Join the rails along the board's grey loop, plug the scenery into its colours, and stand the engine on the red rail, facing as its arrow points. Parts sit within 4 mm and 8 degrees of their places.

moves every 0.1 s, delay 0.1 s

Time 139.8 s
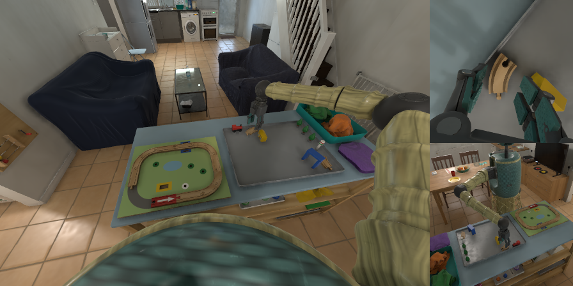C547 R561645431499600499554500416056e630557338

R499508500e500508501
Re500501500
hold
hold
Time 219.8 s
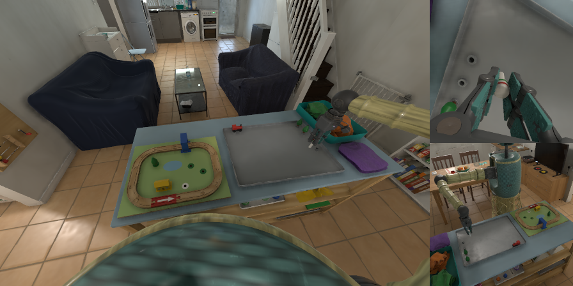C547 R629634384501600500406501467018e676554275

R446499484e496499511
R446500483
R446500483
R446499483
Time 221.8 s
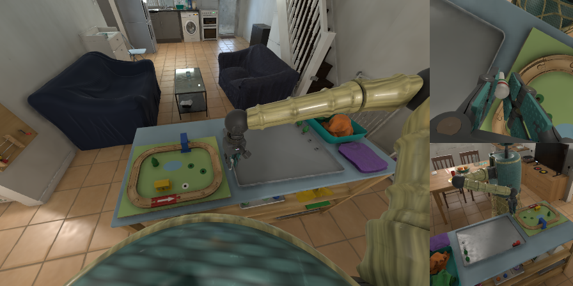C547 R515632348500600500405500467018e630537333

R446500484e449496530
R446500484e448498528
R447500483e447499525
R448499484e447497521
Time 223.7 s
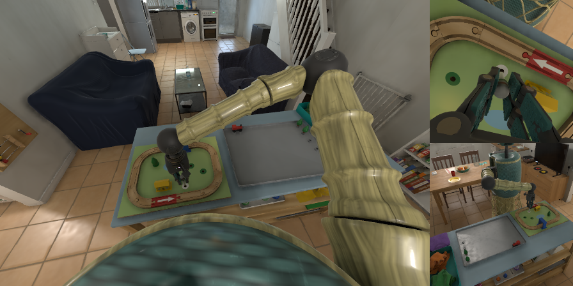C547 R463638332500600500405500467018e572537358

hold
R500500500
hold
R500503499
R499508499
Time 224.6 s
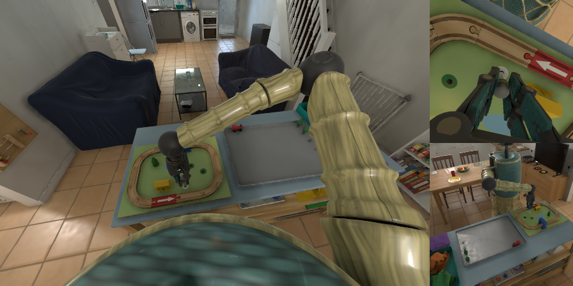C547 R463642332500600499405500467018e571539359

R500507500
hold
hold
R500501500500501501538
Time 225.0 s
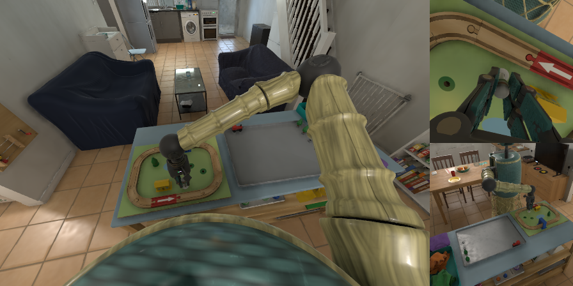C547 R463645332500600500405500467018e571541359

hold
R500501500499500500500
hold
hold
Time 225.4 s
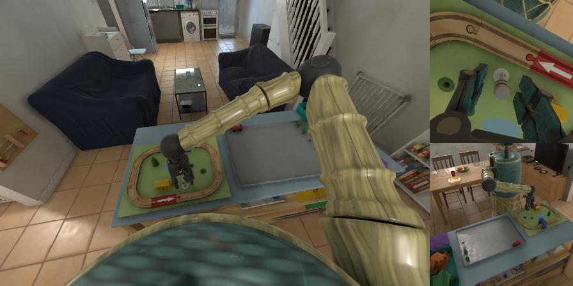C547 R463645332499600500405499468054e571541359

hold
hold
hold
R499488500
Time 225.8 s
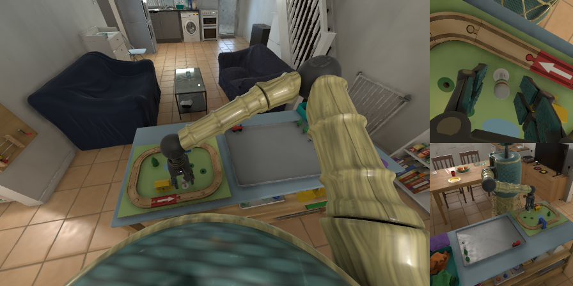C547 R463645332499600499405499468056e572541359

R501476501e505486495
R512470506501497500500e520484492
R525472512500494500500e534485489
R538480519500492500500e547492487
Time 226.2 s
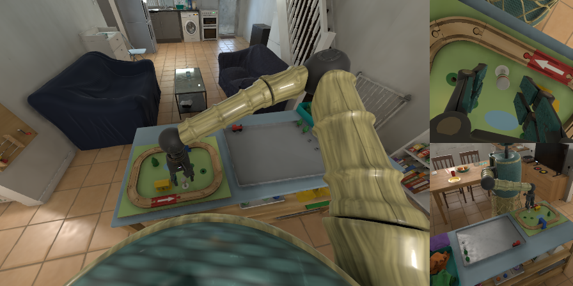C547 R465637333499600500406499466056e576536357

R546489523500490500500e553499485
R549497525500489499500e555504484
R549499525500489499500e552504482
R549500525500489499500e550506480
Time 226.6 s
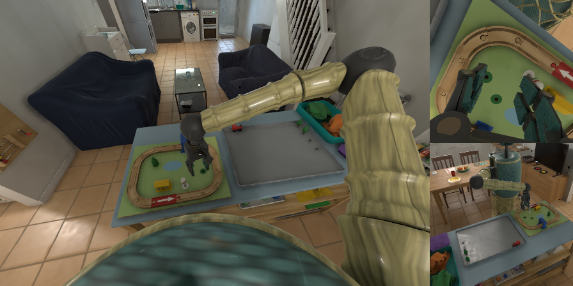C547 R483631342499600499412499453056e597535351

R549499526501489500500e549505477
R549500525501490500500e547505475
R549500525500490499500e543505475
R549500525500489499500e541507474
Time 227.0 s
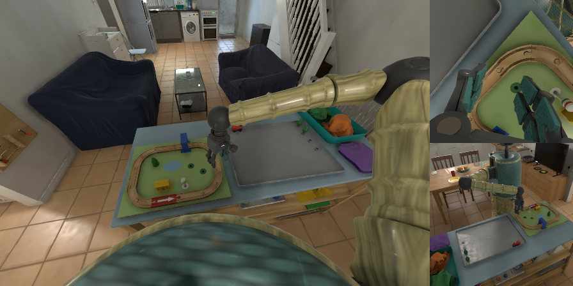C547 R502631352499600500419499441056e619538341

R548500525501489499500e538507474
R549500525501489499500e537507473
R549499525500490499500e532506474
R549499525500490499500e530507474
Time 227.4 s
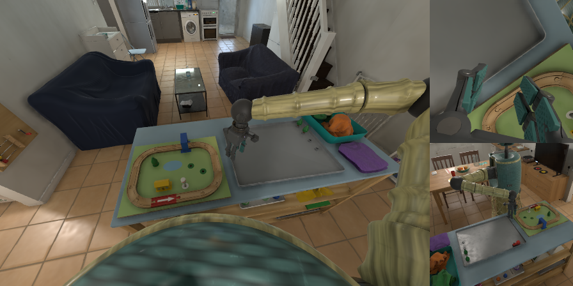C547 R525631364499600500431499427056e636541330

R548500525501489499500e527507475
R548500525501489499500e526507475
R548499526500489500500e522506477
R548499525500489500500e520507478
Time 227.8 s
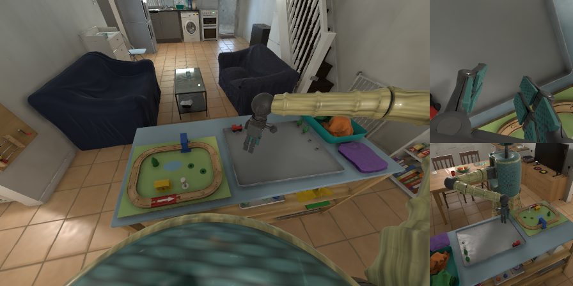C547 R547631375500600500444499417056e649544318

R548499525501490499500e518508480
R548500525501490499500e515506482
R548499525501489499500e513507484
R548499525500489499500
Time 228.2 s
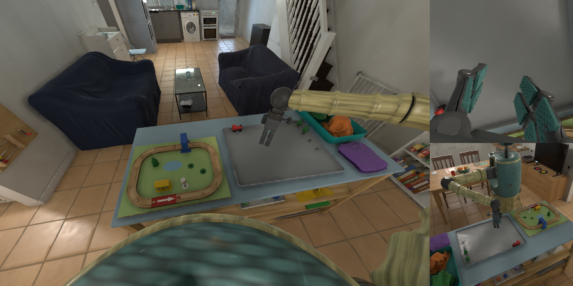C547 R568631386499600499458499409056e657548309

R549500525500489499500
R549500525501489500500e509506488
R548499525501489500500e507507491
R548499525501490499500e505506494
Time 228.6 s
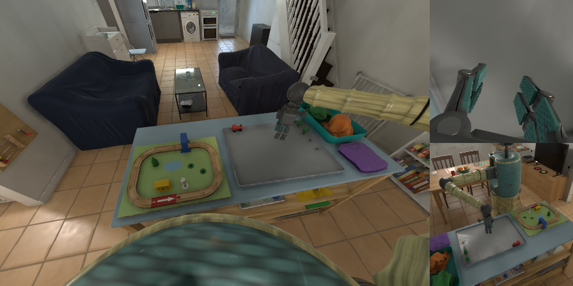C547 R589631397499600499473499404056e662550303

R548499525501490499500e503505497
R548499525501489499500e502504498
R548499525501489499500e500504501
R548500525501489499500e499504503
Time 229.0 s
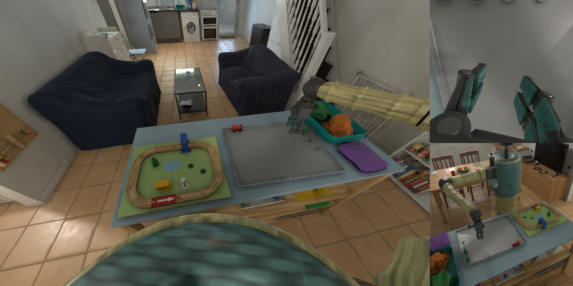C547 R610631407499600499489499401056e663553301

R547500525500489499500e497504506
R546501525500490499500e496506507
R542503524501490499500
R536507520501492499500
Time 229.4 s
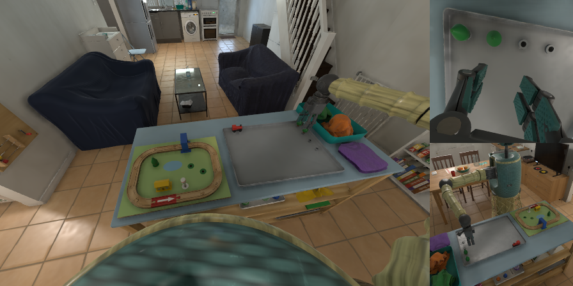C547 R631631418499600499505499400056e662555304

R527510515501494499500
R516511510501496499500
R507511506
R502507502
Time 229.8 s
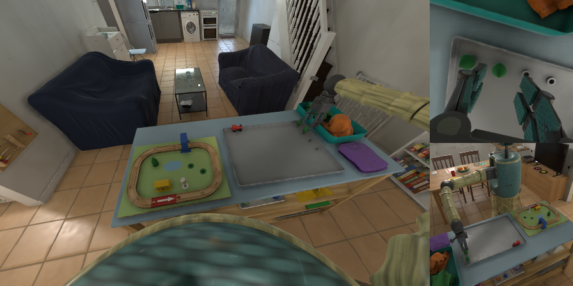C547 R644635424499600499514499401056e660557307

hold
hold
hold
hold
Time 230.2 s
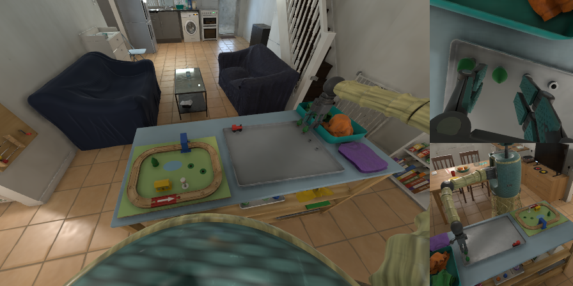C547 R645637425500600500515500401056e660558308

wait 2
R498499500
hold
R499499500500499500500
hold
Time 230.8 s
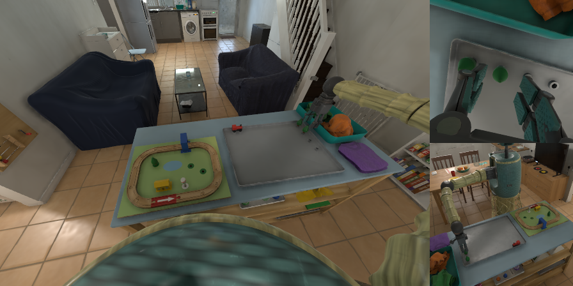C547 R645637425500600500515500401056e660558308

R499499499500500500500
R499504500
R499513501
R499520501e499511504
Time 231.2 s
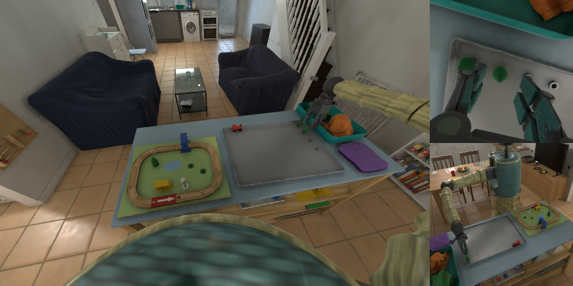C547 R645637425500600500516500401056e660558308

R499521500
R500520500
R499518500
R499516499
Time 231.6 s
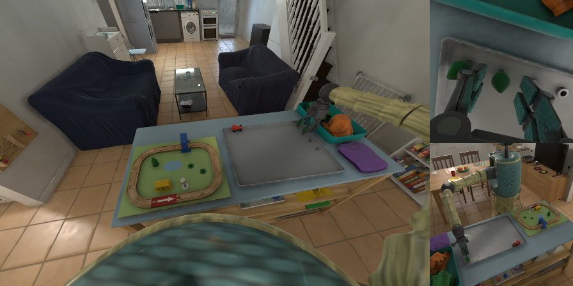C547 R644647426500600500516500401056e659562309

R499511500
R500505500
hold
hold
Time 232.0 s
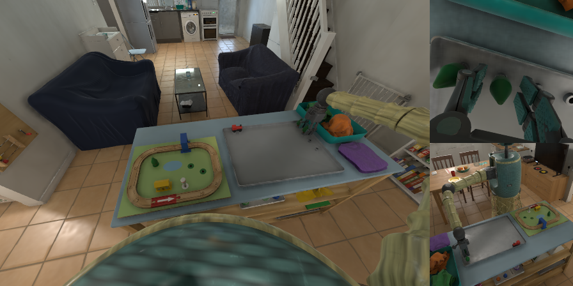C547 R644652426500600500516500401056e659564310

hold
R499499500500500500460
R499499500500500500460
R499499500500500500460
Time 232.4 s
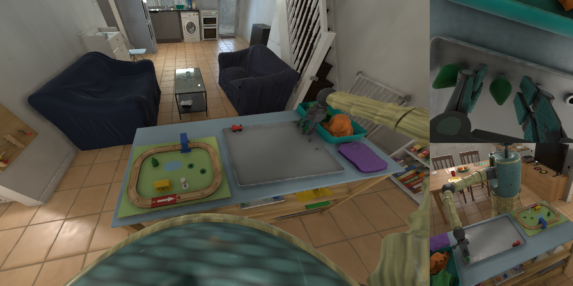C547 R644652426500600500516500401050e659564310

R499499499500500500460
hold
hold
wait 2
R499487499
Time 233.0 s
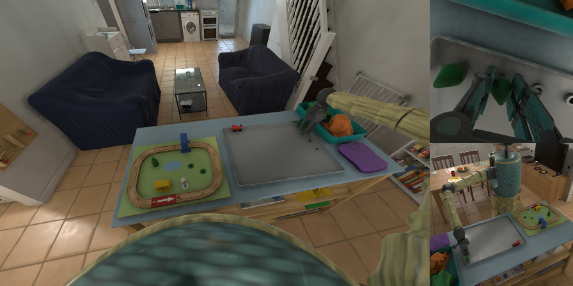C547 R644652425500600500516500401028e659564310

R496476498e502492496
R480472493e504492493
R463478487
R452485483
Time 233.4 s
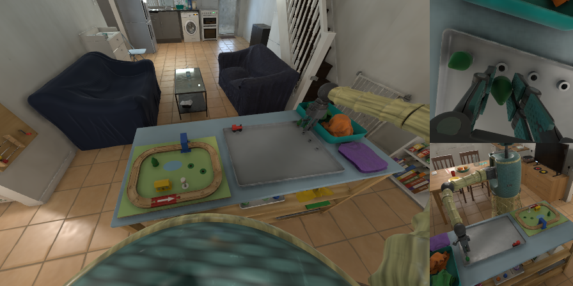C547 R641644424500600500515500401028e660561308

R448492481
R446497481e500496499
R446499481e499499501
R445500480e497498504
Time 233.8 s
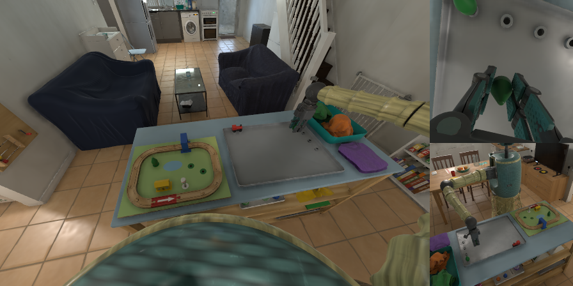C547 R617640416500600500516500401028e661557306

R445499480e495495506
R445499481e493496509
R445499481e493496509
R446500481500500501500e491494511
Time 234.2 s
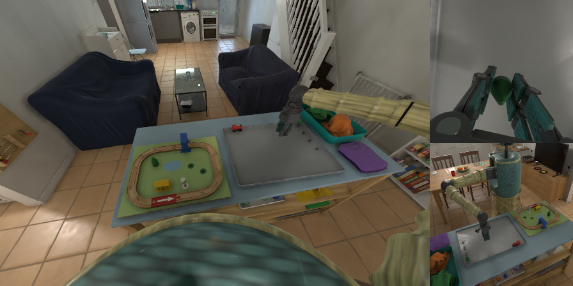C547 R597640408500600500516500401028e659555309

R447499481e489496514
R446499480e487496516
R446500480e484494518
R445499480e482495520
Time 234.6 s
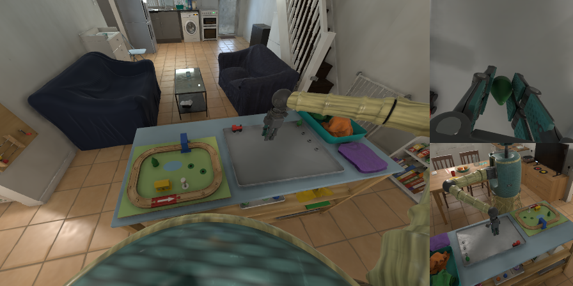C547 R571640399500600501515501401028e654553315

R446498481e482496520
R446499481e479496522
R447500481e476495523
R446500480e474496524
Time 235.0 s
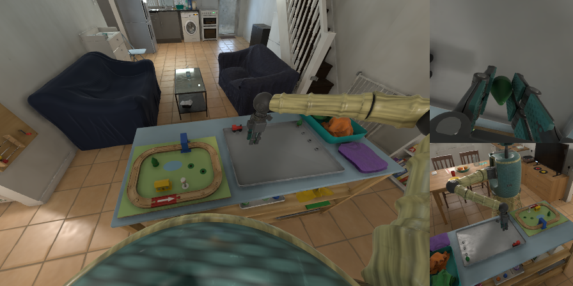C547 R548640390500600501515501401028e645551324

R446499480e471496525
R446499481e470496525
R446499481500500501500e467497525
R446499480e466496524
